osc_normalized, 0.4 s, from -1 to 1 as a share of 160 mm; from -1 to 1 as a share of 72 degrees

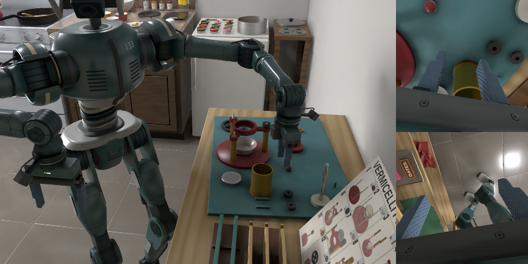R 404 -312 1014, 0 -1 -100, -72 -69 1, 96. L 565 308 960, 0 0 -100, 85 -53 0, 44. Base. Camera 1151 -480 1608, -68 53 -50, 62 78 -1

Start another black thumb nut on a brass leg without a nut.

[0.000, 0.000, 0.000, 0.000, 0.000, 0.000, -0.74, 0.294, -0.166, -0.232, -0.001, -0.001, 0.161, 0.20, 0.000, 0.000, 0.000]
